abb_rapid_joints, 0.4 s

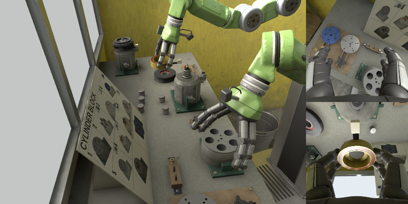R joints -1 -16 81 55 132 124 58, 569 -206 213, 34 -7 -94, 21 98 0, 77, tips 19 -48 147, 18 46 146, -18 46 147, -18 -47 147. L joints 10 -15 60 78 145 109 -123, 587 288 202, 54 9 -84, 21 -98 3, 126, tips 18 74 147, 18 -74 147, -18 -74 147, -18 74 147. Torso joints 766. Base. Camera 835 666 637, -19 -80 -57, -96 29 -8
T_ROB_R: MoveAbsJ [-1.5,-16.2,80.8,54.9,131.9,124.0,58.4], vmax, fine, tool0;
T_ROB_R: g_MoveTo 77.4;
T_ROB_R: Set_thumb [18.7,-47.6,147.1];
T_ROB_R: Set_index [18.4,45.7,146.4];
T_ROB_R: Set_middle [-18.4,45.7,146.7];
T_ROB_R: Set_ring [-18.4,-47.3,146.6];
T_ROB_L: MoveAbsJ [10.3,-14.6,59.6,78.2,145.1,109.3,-122.6], vmax, fine, tool0;
T_ROB_L: g_MoveTo 126.1;
T_ROB_L: Set_thumb [18.4,74.0,146.6];
T_ROB_L: Set_index [18.4,-74.1,146.5];
T_ROB_L: Set_middle [-18.4,-74.1,146.5];
T_ROB_L: Set_ring [-18.4,74.1,146.5];
Set_torso [765.9];
Set_base [0.0,0.0,0.0];

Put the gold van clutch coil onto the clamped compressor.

T_ROB_R: MoveAbsJ [-1.7,-14.3,79.6,53.4,132.2,123.5,58.9], vmax, fine, tool0;
T_ROB_R: g_MoveTo 62.5;
T_ROB_R: Set_thumb [18.5,-31.8,146.1];
T_ROB_R: Set_index [18.4,18.1,142.4];
T_ROB_R: Set_middle [-18.4,17.9,142.8];
T_ROB_R: Set_ring [-18.4,-16.7,141.7];
T_ROB_L: MoveAbsJ [10.3,-13.1,58.7,76.7,145.4,108.7,-122.3], vmax, fine, tool0;
Set_base [-64.1,-23.4,0.0];
